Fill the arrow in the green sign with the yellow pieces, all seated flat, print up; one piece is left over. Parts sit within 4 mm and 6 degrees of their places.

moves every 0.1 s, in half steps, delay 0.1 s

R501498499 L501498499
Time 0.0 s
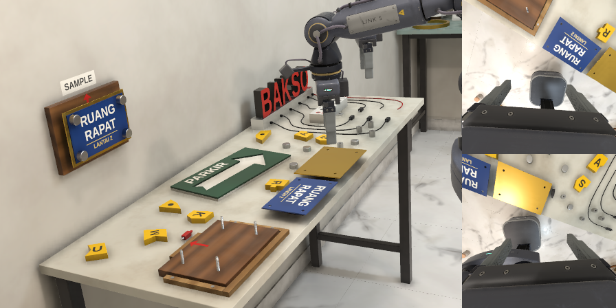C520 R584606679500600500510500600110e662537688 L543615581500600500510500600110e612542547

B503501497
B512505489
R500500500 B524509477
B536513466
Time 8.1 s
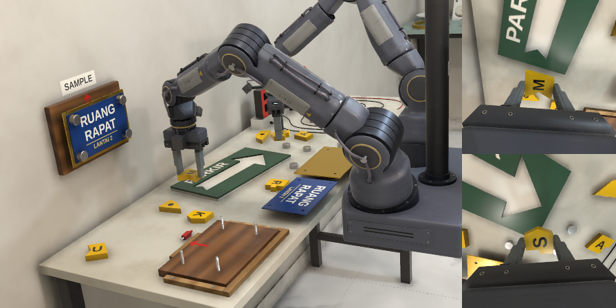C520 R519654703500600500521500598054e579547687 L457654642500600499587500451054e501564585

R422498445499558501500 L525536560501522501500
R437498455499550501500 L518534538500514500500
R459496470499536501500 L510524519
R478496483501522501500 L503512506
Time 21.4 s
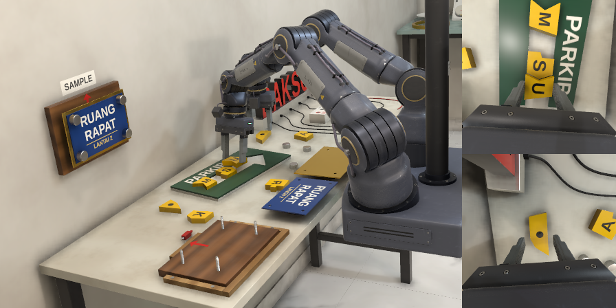C520 R508664755500600500594500465055e558575702 L485663683488598485423500564054e533573632

R500508497 L503508497
R501510499 L500510497
R501510499 L500510497
R500510497 L500508497
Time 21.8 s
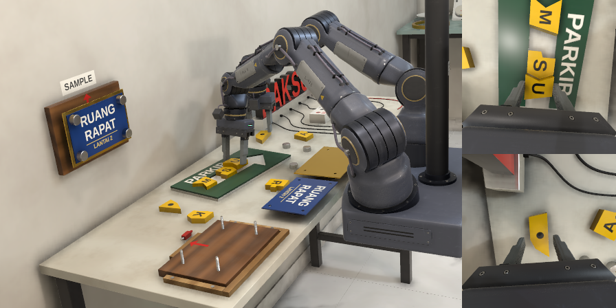C520 R508666755500600500594500465055e558576702 L485665683488598485423500564054e533573633

R500510497 L501508496
R501510499 L500508494
R501510499 L500508497
R501508499 L500508497
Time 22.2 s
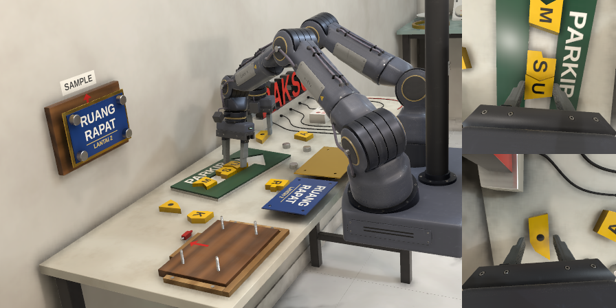C520 R508668755500600500594500465055e557578703 L485667683488598485423500564054e532574633

R500506497 L500506497
hold
R500500497
hold
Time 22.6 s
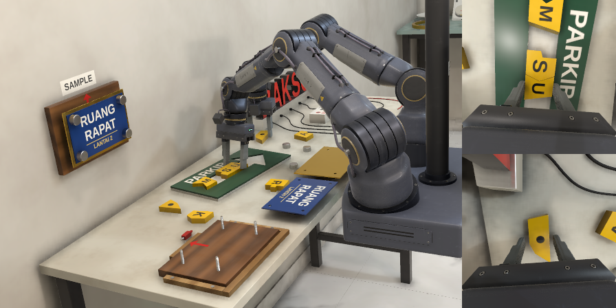C520 R508670755500600500594500465055e557578703 L485668683488598485423500564054e532575633

hold
L500498497
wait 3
R503498497500500500460 L501498499500500500510
R503498497500500500460
R501498499500500500460
hold
R500498497
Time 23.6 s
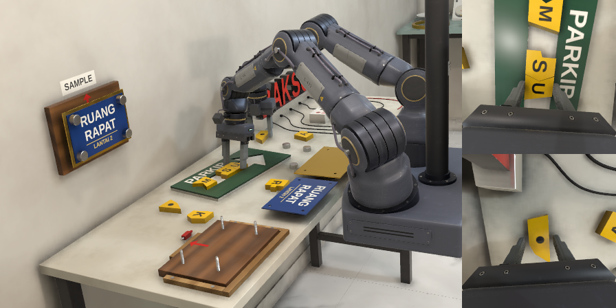C520 R508670755500600500594500465055e557578703 L485668683488598485423500564055e532575633

R501498496500500500460
R500498497500500500490
R500498497500500500490
R500492497501500501490 L501494496
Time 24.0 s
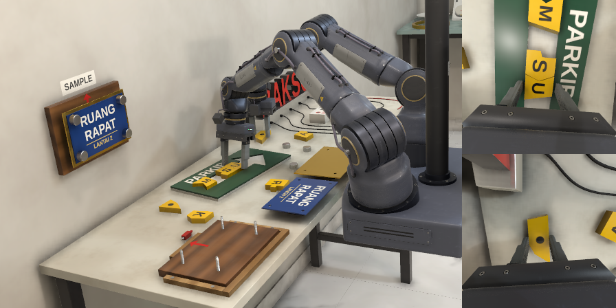C520 R508670755500600500594500465038e557579703 L485668683488598485423500564064e532575633

R503474497 L501478496
R501454496 L499460493500502500500
R500440486501498499500 L492446486500514497500
R498442469500494497500 L482444473500528494491
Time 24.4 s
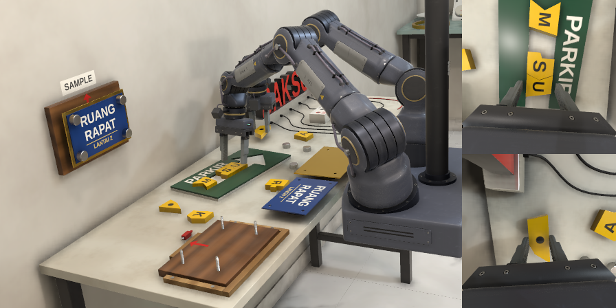C520 R508664755499600500594501465038e558576702 L484662682488598485424500565064e532573632

R495446449500488500500 L467454451500544492500
R495458429500484500500 L453470431499558487500
R493474407500482500500 L435484410500570486500
R490488392500482500500 L422494397500576486500
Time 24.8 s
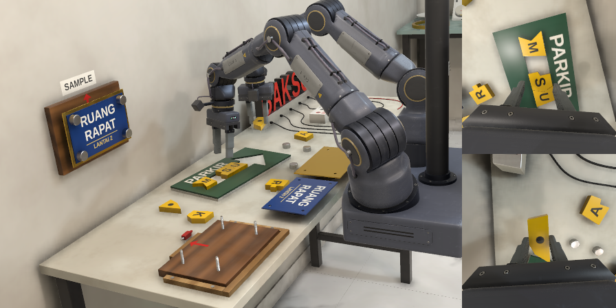C520 R507654743500600500596500474038e560566696 L476654671491599489452505588055e527565623

R490494387499480499500 L419498391502578487500
R492496382499480499500 L420500389503582489500
R492498382500480500500 L420502389504582490500
R492502388500480500500 L421508393503580492500
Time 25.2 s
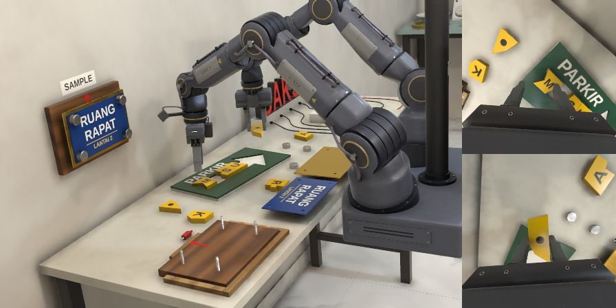C520 R504654720500600500599500487038e562557684 L459654649495600495508506600055e514560605

R493514401500482500500 L429520404503574492500
R494526419500486500500 L445530423504564493500
R497534445500490500500 L463534447504546496500
R499534465499492501500 L475534466501530499500
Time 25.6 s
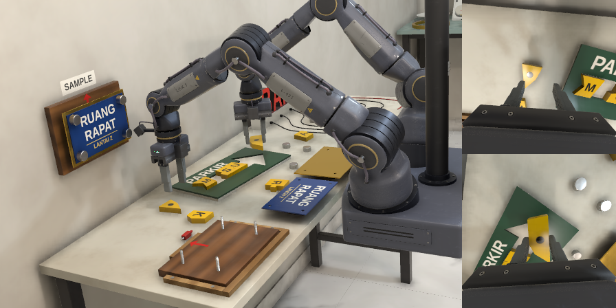C520 R502658700500600501600500500038e562554675 L444659631499600499555501584055e502564590

R502528482 L489526483500516500500
R502518490500498500500 L496516493500508500500
L501506499
hold
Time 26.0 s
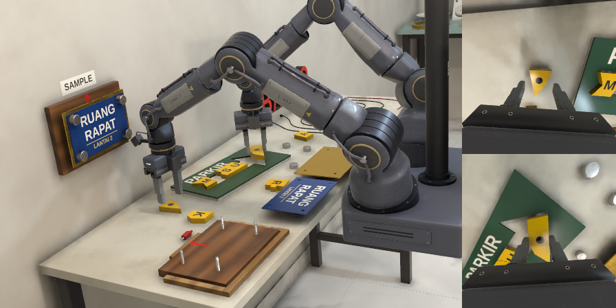C520 R502663696500600500600500503038e560555674 L442664627500600500564500577055e498568587

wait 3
R501498501
R503500503 L503498503
R503500503
hold
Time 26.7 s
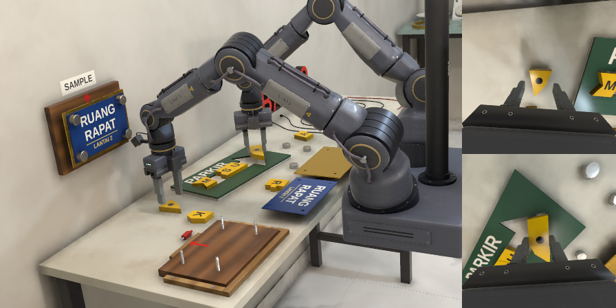C520 R502663697500600500600500503038e559555674 L442664628500600500564500577055e498568587

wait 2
R503500500 L501502499
R503504500 L501506499
R503508500 L501510499
R503510500 L503510500
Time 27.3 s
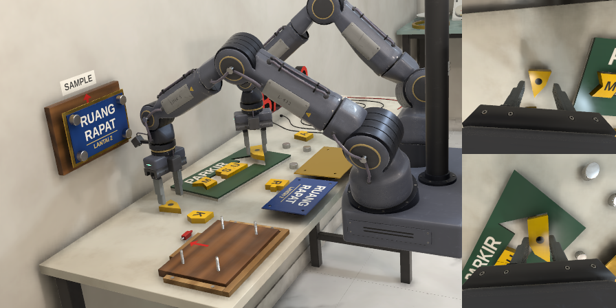C520 R502664697500600500600500502038e559556674 L442665628500600500564500577055e498568587

R503510500 L503510500
R501510499 L503510500
R501510499 L501510499
R503508500 L501510499
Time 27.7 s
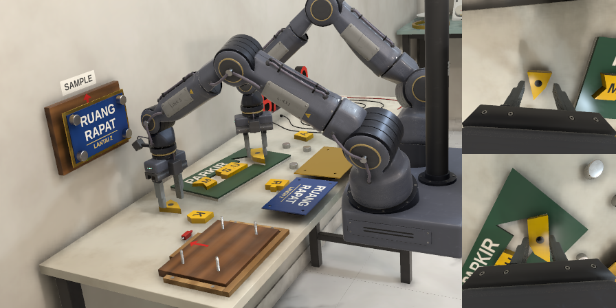C520 R502666697500600501600500503038e558557674 L442667628500600500564500577055e497569588

R503506500 L501510499
R503506500 L503510500
R501506501 L503506500
L501502499
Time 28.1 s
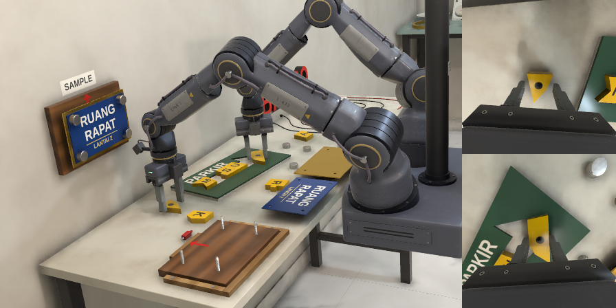C520 R502668697500600500600500503038e557558675 L442670628500600500564500577055e497570588

hold
hold
R503498500500500500500 L501498501
hold
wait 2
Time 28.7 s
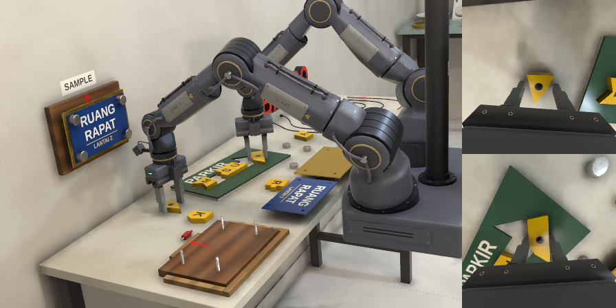C520 R502668697500600500600500503038e557558675 L442670628500600500564500577055e496571588

hold
R500498500500500500511 L503498500501500501460
L503498500501500501460
L501498499500500500460
hold
R503500500 L503498500500500500460
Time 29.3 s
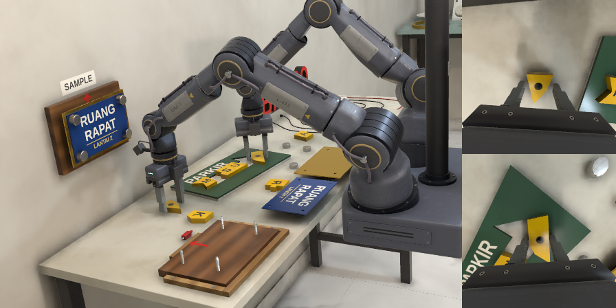C520 R502668697500600500600500503049e557558675 L442670628500600500564500577051e497570588

L503498500500500500460
hold
hold
R501488499 L501488499
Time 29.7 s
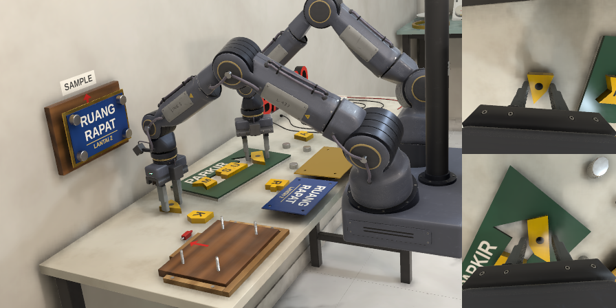C520 R502668697500600500600500503049e557558675 L442670628500600500564500577039e497571588

R501470499501500501500 L501470499
R504454504501502501500 L506452506500508500500
R510442510500506500500 L511440514500520500500
R520444520500510500521 L522440531500540500500
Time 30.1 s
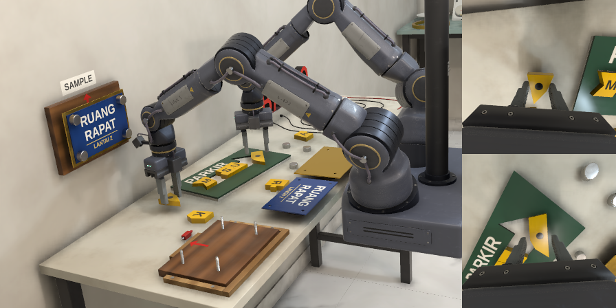C520 R502662698500600500600500502049e560555674 L442663628500600500567500574039e498568587

R529456530500516500500 L533450549499558501500
R540474544500522500500 L546464570499576501500
R549490559500524500500 L558478589500588500500
R554498564500526500500 L565490599500592500500
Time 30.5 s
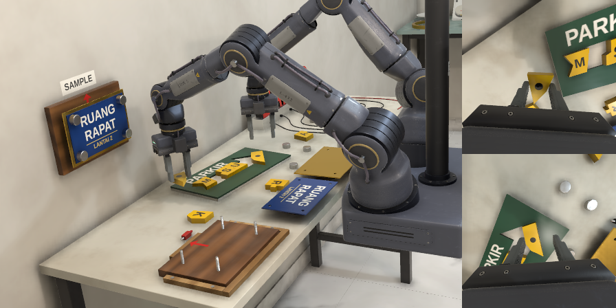C520 R509654705500600500599500489062e566550676 L450654640499600500593501537039e501564589

R558498566500526500500 L569498603500592500500
R557498564500526500500 L568498604500594500500
R557498564500526500500 L566498603500594500500
R557498567500526500500 L568500604500594500500
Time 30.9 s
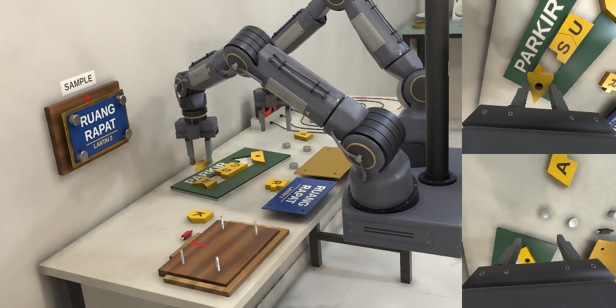C520 R521654719500600500595500470070e572548681 L464654662500600500595500469039e503567598

R557500564500526500500 L568500601500594500500
R557500564500526500500 L566498603501596499500
R556502563500526500500 L565498601503594500500
R553510560500524500500 L562506596501590501500
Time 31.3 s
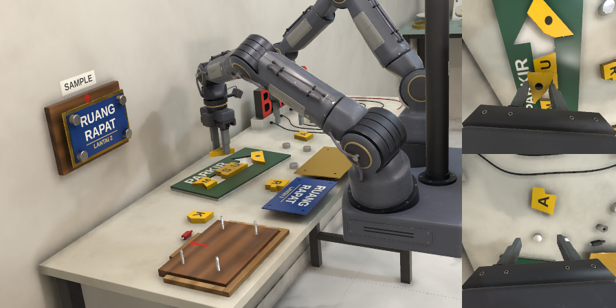C520 R533654733500600500588500452070e576548686 L478654684500600500553500415039e506574611

R547522554501522499500 L555520583501582501500
R536530540501518499500 L542530563500568500500
R525534529500514500500 L532536544500552500500
R515532516500510500500 L519532526500532500500
